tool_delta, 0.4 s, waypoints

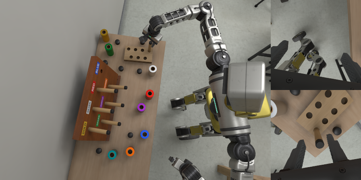R 86 1032 553, -9 100 1, -77 -8 64, 45. L 237 1046 -170, 0 100 0, -81 0 58, 110. Base. Camera 1228, 0 97 23, 100 0 0

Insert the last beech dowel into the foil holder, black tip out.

R476507497509494499500 L500500500
